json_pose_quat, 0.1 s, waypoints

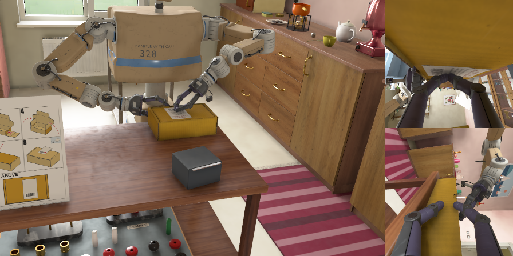R 364 -51 857, 31 95 -8, 15 4 99, 17, tips 0 -18 146, 0 16 146. L 435 -23 887, 16 -76 -63, 98 20 1, 0, tips 0 4 144, 0 -6 145. Base. Camera 1762 -459 1497, -84 32 -44, 32 94 6
{"right": {"position": [0.364, -0.051, 0.857], "rotation": [0.062, 0.161, 0.718, 0.675], "gripper": 0.017, "thumb": [0.000, -0.018, 0.146], "index": [0.000, 0.016, 0.146]}, "left": {"position": [0.435, -0.023, 0.887], "rotation": [0.335, 0.572, 0.699, -0.267], "gripper": 0.000, "thumb": [0.000, 0.004, 0.144], "index": [0.000, -0.006, 0.145]}, "base": [0.000, 0.000, 0.000]}

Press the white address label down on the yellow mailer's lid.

{"right": {"position": [0.366, -0.051, 0.856], "rotation": [0.064, 0.169, 0.715, 0.675], "gripper": 0.018, "thumb": [0.000, -0.018, 0.147], "index": [0.000, 0.018, 0.147]}, "left": {"position": [0.403, -0.023, 0.877], "rotation": [0.329, 0.574, 0.700, -0.269], "thumb": [0.000, -0.017, 0.133], "index": [0.000, 0.021, 0.128]}}
